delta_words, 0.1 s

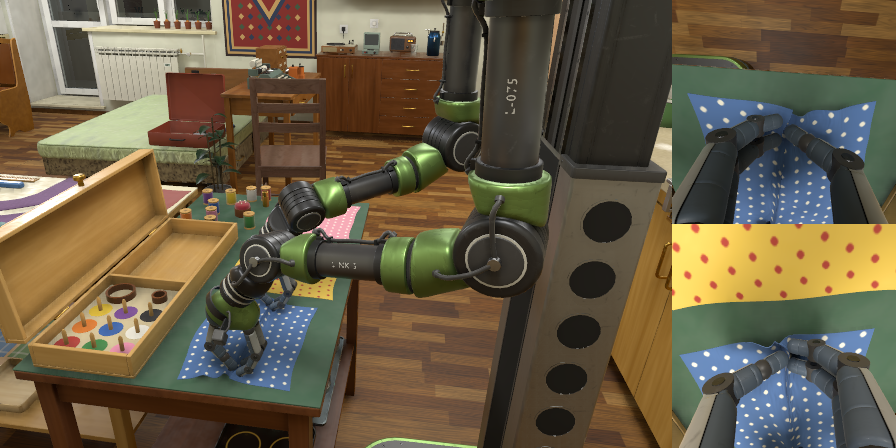R -130 596 898, 0 100 0, 98 0 -18, 0, tips 0 -4 137, 12 12 142, -12 10 142. L -165 595 701, 0 100 0, -98 0 18, 2, tips 0 9 143, 12 -10 145, -12 -9 144. Base. Camera 1371, 1 42 91, 100 -1 0

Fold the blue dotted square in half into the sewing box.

R right 0 tipaway 0 open 29t500480509i500511504m500514505 L down 2 open 10t500507502i500495502m500494502
